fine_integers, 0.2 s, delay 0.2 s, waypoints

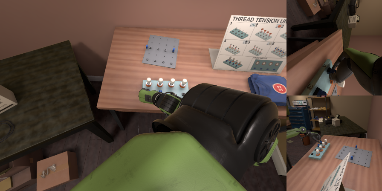R 353 -289 49, 49 -57 -65, 67 73 -14, 8, tips 16 29 125, 15 60 126, 7 44 68, -10 42 59. Base. Head -40 62. Camera 99 -42 680, 36 -30 -88, -64 -77 0
35350,-28929,4850,7788,22103,-5356,821,1611,2915,12472,1548,6039,12591,662,4434,6754,-988,4163,5948,0,0,0,-6983,10819

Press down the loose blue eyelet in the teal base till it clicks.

35342,-28928,4850,7735,22165,-5445,1779,1611,2515,12472,1459,7000,12574,662,4338,7059,-988,4063,6348,1,0,-3,-6831,10823
